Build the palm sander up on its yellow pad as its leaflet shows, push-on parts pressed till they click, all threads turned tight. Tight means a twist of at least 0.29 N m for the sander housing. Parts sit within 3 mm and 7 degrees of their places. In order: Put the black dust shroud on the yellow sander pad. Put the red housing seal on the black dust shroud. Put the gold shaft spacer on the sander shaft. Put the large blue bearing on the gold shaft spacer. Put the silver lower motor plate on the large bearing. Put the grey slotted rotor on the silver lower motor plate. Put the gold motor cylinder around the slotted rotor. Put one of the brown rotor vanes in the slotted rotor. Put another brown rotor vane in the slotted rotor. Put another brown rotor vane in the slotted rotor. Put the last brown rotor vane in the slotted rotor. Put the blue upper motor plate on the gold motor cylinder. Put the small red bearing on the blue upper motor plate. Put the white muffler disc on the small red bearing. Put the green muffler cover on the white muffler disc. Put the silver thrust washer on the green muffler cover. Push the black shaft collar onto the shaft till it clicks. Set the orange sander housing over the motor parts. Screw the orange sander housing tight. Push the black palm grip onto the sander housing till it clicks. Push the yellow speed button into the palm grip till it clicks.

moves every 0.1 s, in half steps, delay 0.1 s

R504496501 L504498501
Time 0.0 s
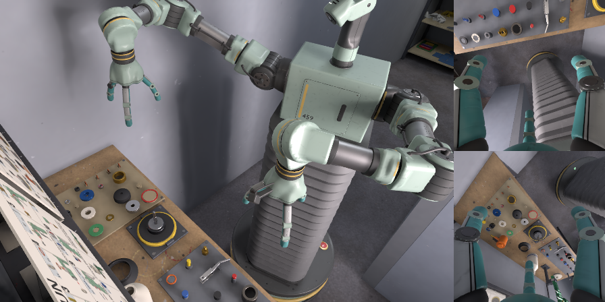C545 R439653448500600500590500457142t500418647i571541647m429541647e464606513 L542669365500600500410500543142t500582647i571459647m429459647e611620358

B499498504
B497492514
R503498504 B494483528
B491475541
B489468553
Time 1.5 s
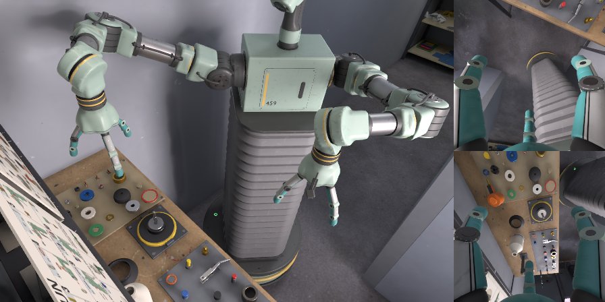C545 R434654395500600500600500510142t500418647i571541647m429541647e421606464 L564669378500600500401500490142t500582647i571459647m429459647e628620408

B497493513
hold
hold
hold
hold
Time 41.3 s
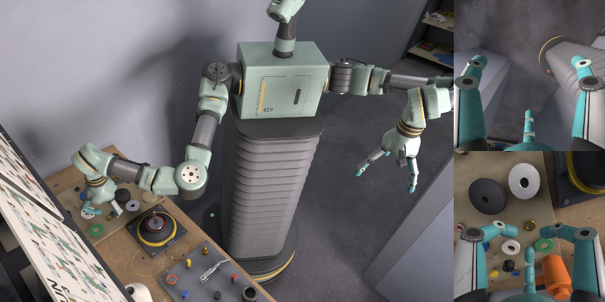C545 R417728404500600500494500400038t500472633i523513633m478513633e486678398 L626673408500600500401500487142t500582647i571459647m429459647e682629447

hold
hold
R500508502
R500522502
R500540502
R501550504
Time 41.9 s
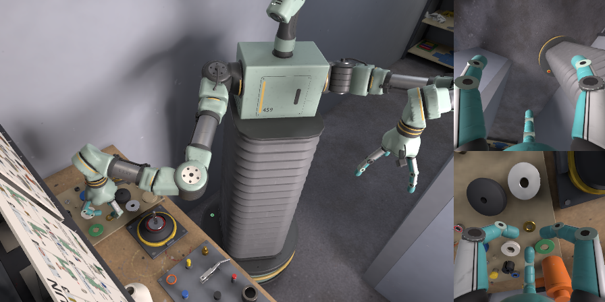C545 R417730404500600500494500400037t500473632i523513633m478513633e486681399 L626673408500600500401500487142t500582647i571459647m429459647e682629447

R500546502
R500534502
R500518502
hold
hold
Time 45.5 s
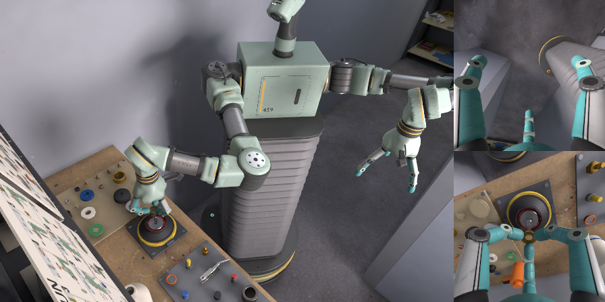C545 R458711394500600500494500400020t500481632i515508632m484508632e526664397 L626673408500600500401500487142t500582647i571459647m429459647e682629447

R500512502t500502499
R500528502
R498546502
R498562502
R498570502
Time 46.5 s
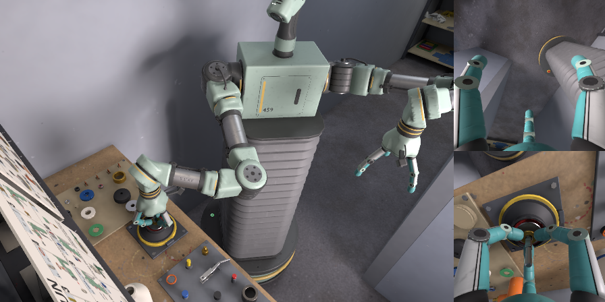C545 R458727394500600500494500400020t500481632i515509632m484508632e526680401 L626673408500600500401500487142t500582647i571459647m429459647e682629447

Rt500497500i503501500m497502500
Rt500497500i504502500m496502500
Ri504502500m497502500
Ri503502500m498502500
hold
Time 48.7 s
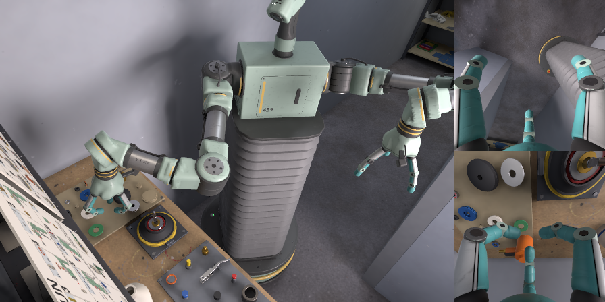C545 R419712394486599491525494403034t500475633i522513633m478513633e495668394 L626673408500600500401500487142t500582647i571459647m429459647e682629447

R359520509489468518500
R359520507489468518500
R361520506492468520500
R367520507491468518500
R385520508491470518500
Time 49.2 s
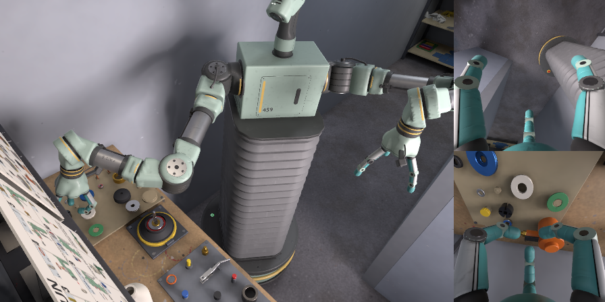C545 R390716395478596481547493412034t500475633i522513633m478513633e471674401 L626673408500600500401500487142t500582647i571459647m429459647e682629447

R408522508491474516500
R434532505494482511500
R454542503
R472542501
R486532503500500500500
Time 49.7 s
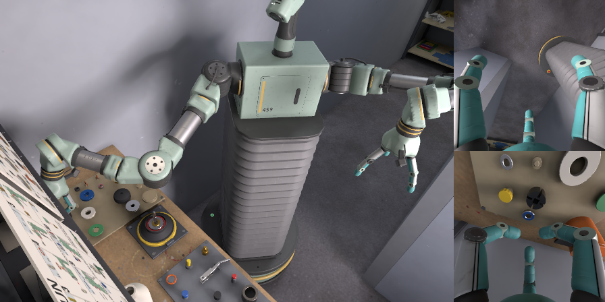C545 R375724395474593475558494419034t500475633i522513633m478513633e459680408 L626673408500600500401500487142t500582647i571459647m429459647e682629447

R496520503
R500510502
hold
hold
hold
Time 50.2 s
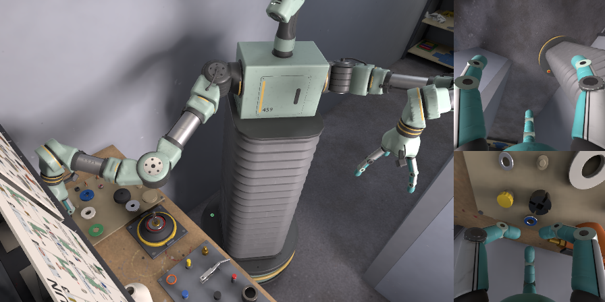C545 R375727395475593475557494418034t500475633i522513633m478513633e459681409 L626673408500600500401500487142t500582647i571459647m429459647e682629447

hold
hold
R503494504
R505494503
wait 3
R500506502
R498518502
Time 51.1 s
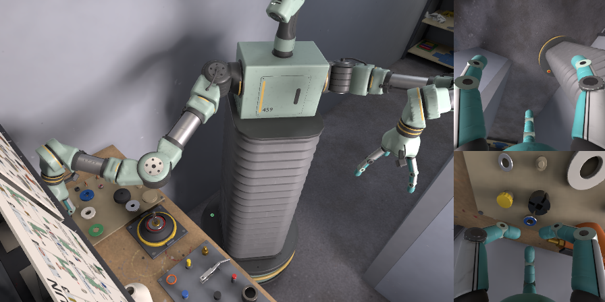C545 R375727395474593475557494418034t500475633i522513633m478513633e459682409 L626673408500600500401500487142t500582647i571459647m429459647e682629447

R498534502
R498542500504500497500
R498540500510500490500
R498530500517500482500
R498520500522500477500
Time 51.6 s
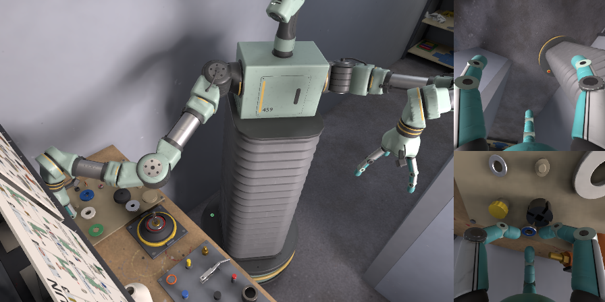C545 R374735395479596479557495418034t500475633i522513633m478513633e456684412 L626673408500600500401500487142t500582647i571459647m429459647e682629447

R500514500522500475500
R500506502517500482500
hold
hold
R502496502t500505500i496498500m504498500
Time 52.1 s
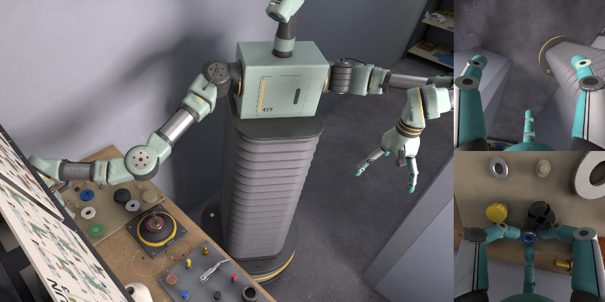C545 R374737395490599490557498418034t500475633i522513633m478513633e449681415 L625673408500600500401500487142t500582647i571459647m429459647e682629447

Rt500508500i492496500m507496500
Rt500502498i497498498m503498498
Rt500501500i498499500m502498500
Rt500503500i496497500m504497500
Rt500503501i497498501m503498501
Rt500504500i496498500m502499500
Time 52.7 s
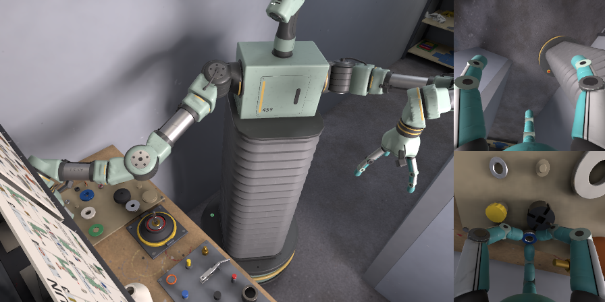C545 R374737395490599490557497418022t500481633i516509633m483509633e449681415 L625673408500600500401500487142t500582647i571459647m429459647e682629447

Rt500500499i498499498m503498498
Rt500502497i495497496m506497495
Rt500501498i497498497m505497496
hold
hold
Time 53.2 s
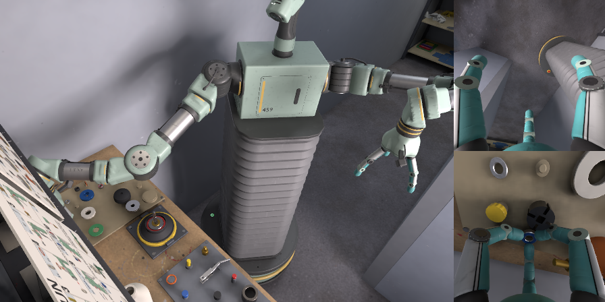C545 R374737395490599490557498418021t500481632i516509632m483509633e449681415 L626673408500600500401500487142t500582647i571459647m429459647e682629447

R503492504490500510500
R503486504481500518500
R505478505475500527500
R505468507473500528500
R509448506480500522500
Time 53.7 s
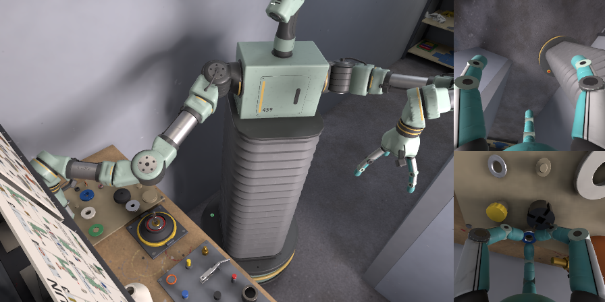C545 R374735395478595478557494418021t500481632i516509632m484509633e457684412 L625673408500600500401500487142t500582647i571459647m429459647e682629447

R513428506
R533410502
R559404501500500500500
R591416499507500493500
R616436498512500488500i496498498
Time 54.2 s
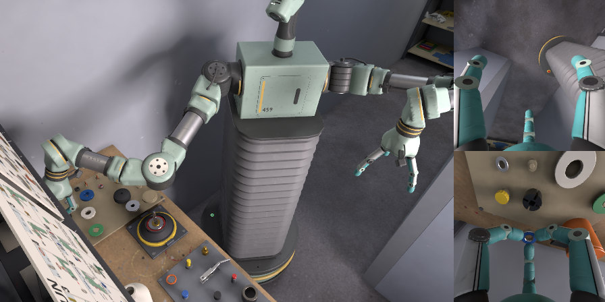C545 R382719395474593474558494419021t500481632i516509632m484509633e466677404 L625673408500600500401500487142t500582647i571459647m429459647e682629447

R630456498515500485500t500503499m505497497
R636468498513500485500i495498497m506497496
R638474498513500485500t500503498
R640476500513500485500
R640476498513500485500
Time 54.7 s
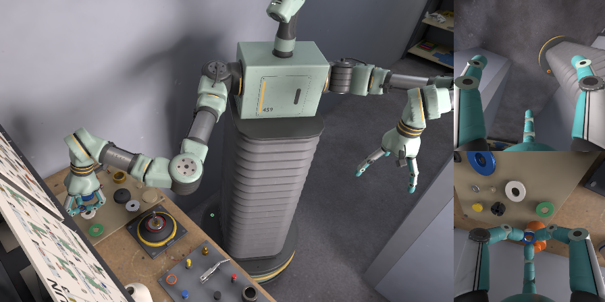C545 R409712395482597483557496418021t500481632i516509632m484509633e487669396 L626673408500600500401500487142t500582647i571459647m429459647e682629447

R640476500513500485500
R640476500513500485500
R640476498513500485500
R638478498514500487500
R636478498514500487500
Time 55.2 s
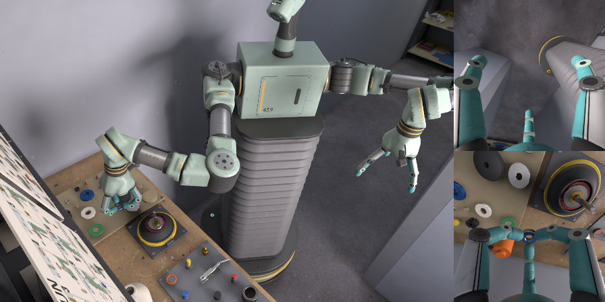C545 R438708394491599491557498418021t500481632i516509632m484509633e511661394 L626673408500600500401500487142t500582647i571459647m429459647e682629447

R626484500512500488500e607468516
R610492499510500488500
R573508500
R537518501
R511520502
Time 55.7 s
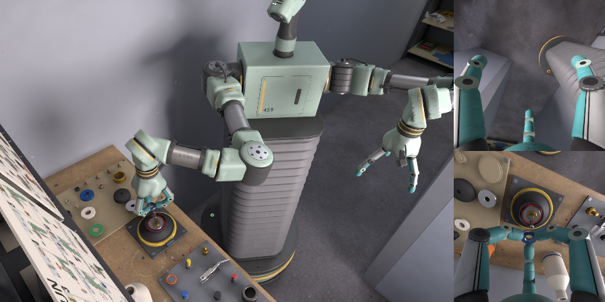C545 R458707394497600497557499418021t500481632i516509632m484509633e528658397 L626673408500600500401500487142t500582647i571459647m429459647e682629447

R500512502502500498500
hold
hold
hold
hold
hold
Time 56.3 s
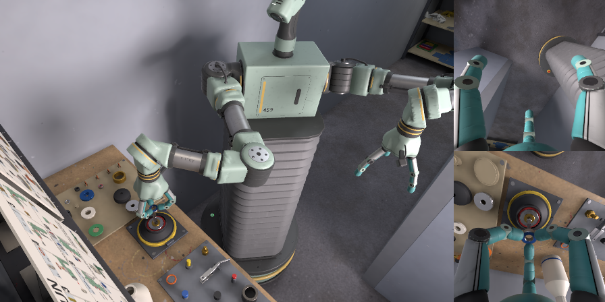C545 R458709394498600498557499418021t500481632i516509632m484509633e528659397 L626673408500600500401500487142t500582647i571459647m429459647e682629447

hold
R496500501
hold
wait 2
R498506502
R498518502
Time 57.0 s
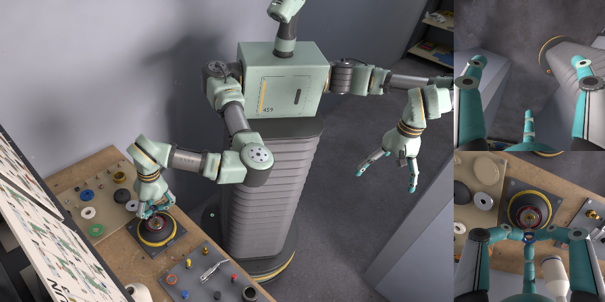C545 R458710394498600498557499418021t500481632i516509632m484509633e528660397 L626673408500600500401500487142t500582647i571459647m429459647e682629447

R498538502
R498554502
R498564502
R498568502
R498558502
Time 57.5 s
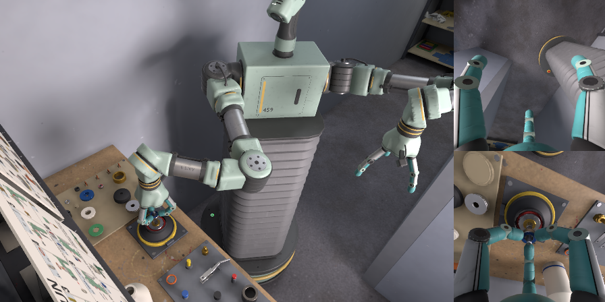C545 R458720394498600498557500418021t500481632i516509632m484509633e528670399 L626673408500600500401500487142t500582647i571459647m429459647e682629447

R498542502t500502499i497498499m505497497
R498522502t500501500i499499500m502499499
Rt500499500i501500500m499500500
R498502502t500498500i502501500m498501500
Rt500496500i503502500m496502500
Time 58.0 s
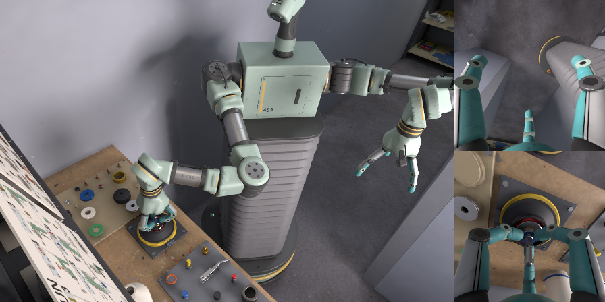C545 R458726394498600498557499418022t500480632i516509632m483509633e528675400 L626673408500600500401500487142t500582647i571459647m429459647e682629447

Rt500496500i504503500m496503500
hold
hold
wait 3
R498488502
R498478502
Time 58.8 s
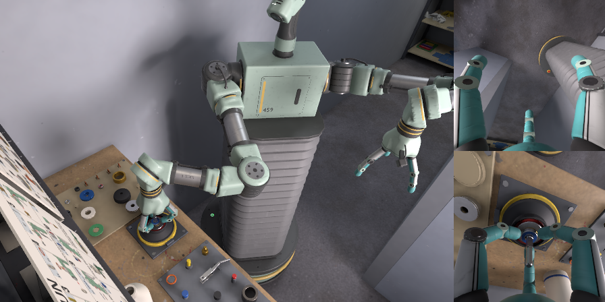C545 R458726394498600498557499418031t500476632i520512633m479512633e528675400 L626673408500600500401500487142t500582647i571459647m429459647e682629447

R498470502
R498470502
R500478502
hold
hold
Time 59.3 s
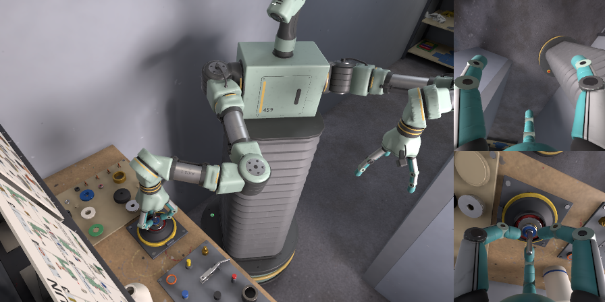C545 R458721394498600498557499418031t500476632i520512633m479512633e528671399 L626673408500600500401500487142t500582647i571459647m429459647e682629447

R498496502
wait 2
Rt500498502i502501502m498501502
Rt500486511i513508511m487508511
Rt500465516i531518516m469518516
Rt500456513i544525512m457525512
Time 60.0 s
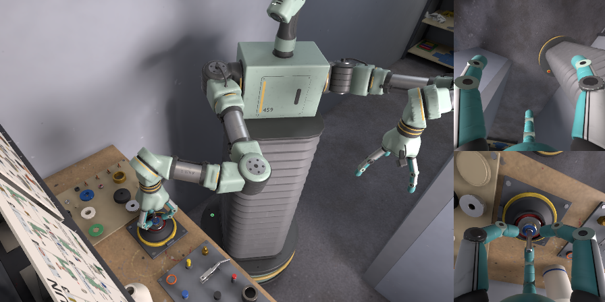C545 R458721394498600498557499418059t500462643i532519643m467519643e528671399 L626673408500600500401500487142t500582647i571459647m429459647e682629447

Rt500456503i539522503m462522503
Rt500473498i524514498
hold
Rt500496499i503502499m496502499
hold
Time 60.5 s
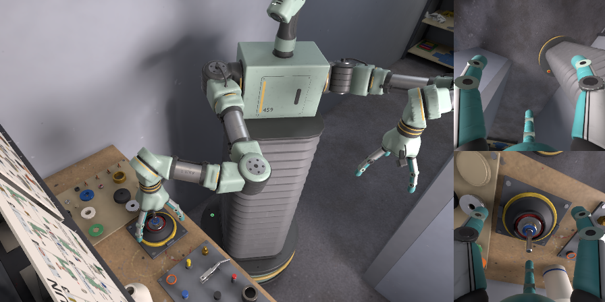C545 R458721394498600498557499418142t500419647i571541647m430540646e528671399 L626673408500600500401500487142t500582647i571459647m429459647e682629447

R498492502t500512500i492496500m508496500
R495478505t500514500i490494500m511494500
R488470512500504500500i490494500m510494500
R476472523500512500500t500507500i491495500m509494500
R459486539500522500500t500505500i491495500m510494500
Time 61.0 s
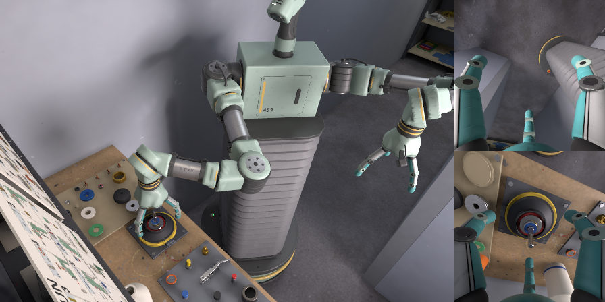C545 R456717395498600498555500416120t500433647i559534647m441534647e526667398 L626673408500600500401500487142t500582647i571459647m429459647e682629447

R439504554502530498500t500505500i490494500m510494500
R423518568502538498500t500505500i491494500m510495500
R413526578502544498500t500506500i490494500m510494500
R417526575502542498500t500507500i490494500m510494500
R429522567502536498500t500508500i490495500m510494500
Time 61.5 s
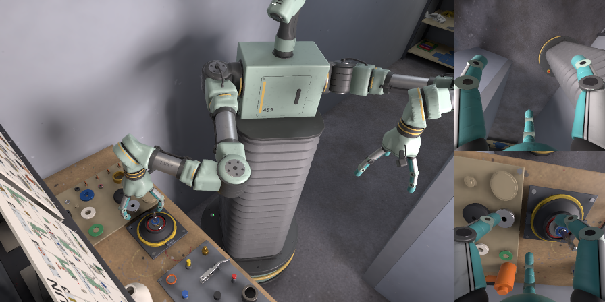C545 R442721408499600500532500405091t500441647i545526647m456525647e510671395 L626673408500600500401500487142t500582647i571459647m429459647e682629447

R448516549500526498500t500508500i490494500m510494500
R466510535500518500500t500509500i490494500m509495500
R479504520500510500500t500508500i495497500m505498500
R490500512500506500500t500511500i495498500m504498500
Rt500508500i499500500m501500500
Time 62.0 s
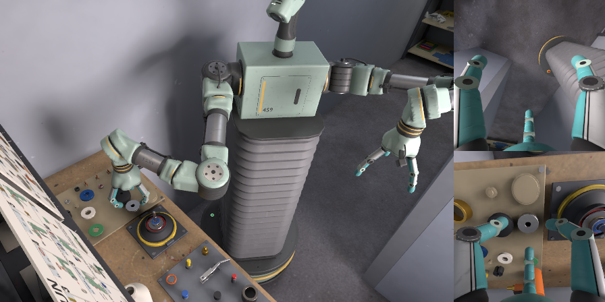C545 R435723415500600500519500402066t500455647i534520647m466519647e500673396 L626673408500600500401500487142t500582647i571459647m429459647e682629447

Rt500503499i493496498m506496498
R498498502t500503500i499499500m501499500
R498498502i497498499m502498499
Rt500507499i495497499m505497499
Rt500501500i501500500m500501500
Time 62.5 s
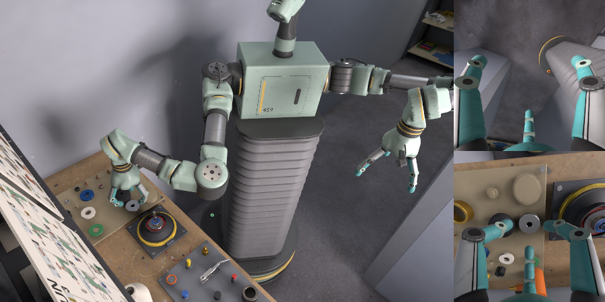C545 R434723415500600500518500402055t500462647i530517646m470517646e500674396 L626673408500600500401500487142t500582647i571459647m429459647e682629447

R500500502t500501500i503501501m498502501
R500510502
R498522502
R498540502
R498550502
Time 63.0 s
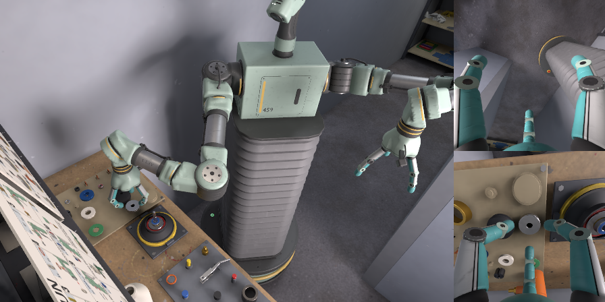C545 R434727415500600500519500402058t500462647i532518647m469518647e500677396 L626673408500600500401500487142t500582647i571459647m429459647e682629447

R500548502
R500536502
R500520502
hold
hold
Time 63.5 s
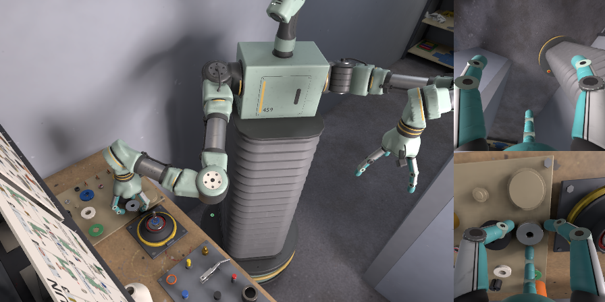C545 R434734415500600500519500402058t500462647i532518647m469519647e501684399 L626673408500600500401500487142t500582647i571459647m429459647e682629447

Rt500504500i496498500m504498500
Rt500512500i489494500m510494500
Rt500512500m510494500
Rt500502499i497499499m503498499
Rt500503498i494497497m506496497
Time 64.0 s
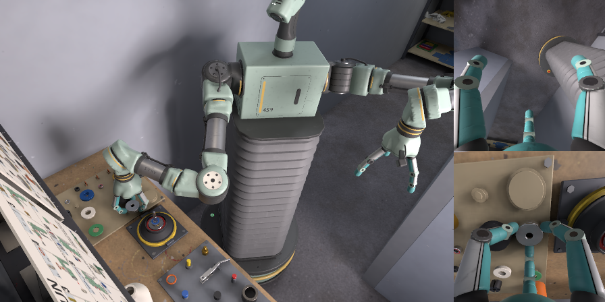C545 R434734415500600500519500402043t500470647i526515648m474515647e501684399 L626673408500600500401500487142t500582647i571459647m429459647e682629447

Rt500507496i488493494m511493494
Rt500510496i486492494m513493494
Rt500510497i487493495m512494495
hold
hold
R498486502t500509497
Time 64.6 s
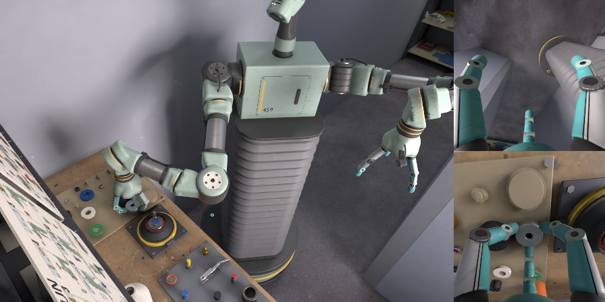C545 R434734415500600500519500402041t500471646i525514646m475514646e501684399 L626673408500600500401500487142t500582647i571459647m429459647e682629447

R500472502
R504442499
R509418494
R523402481
R539398468
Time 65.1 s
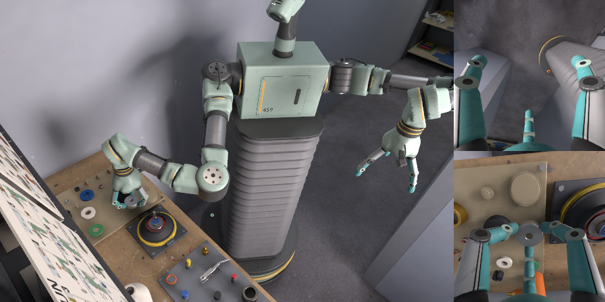C545 R435723413500600500519500402041t500471646i525514646m475514646e502673396 L626673408500600500401500487142t500582647i571459647m429459647e682629447

R558408452
R572420439
R580434430
R582444427
R575460435
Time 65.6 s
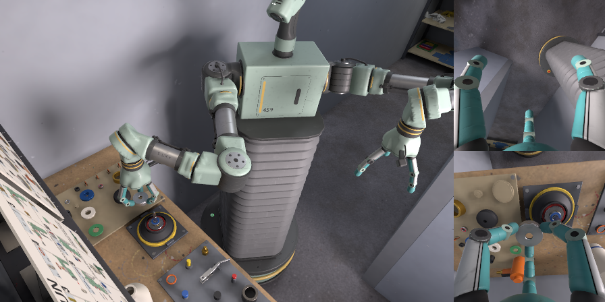C545 R449707401500600500519500402041t500471646i525514646m475514646e517661394 L626673408500600500401500487142t500582647i571459647m429459647e682629447

R563476445e568488513
R540496466
R519510482
R505512495
R500508500
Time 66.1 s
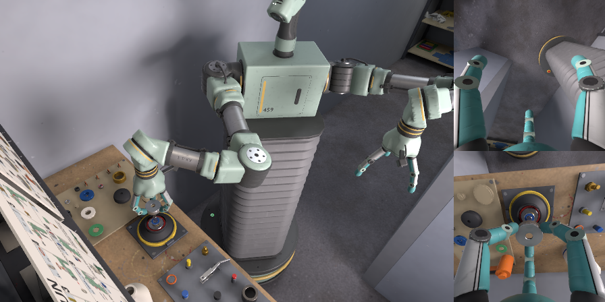C545 R458706394500600500518500402041t500471646i525514646m475514646e526660396 L626673408500600500401500487142t500582647i571459647m429459647e682629447

hold
hold
hold
R498508502
R496520503
R496540503
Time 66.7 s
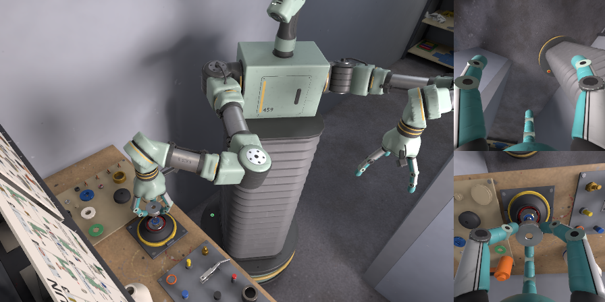C545 R458708394500600500519500402041t500471646i525514646m475514646e526662397 L626673408500600500401500487142t500582647i571459647m429459647e682629447

R496554503
R498568502
R498570502
R501560504
R501544504t500507498i491494497m509496497
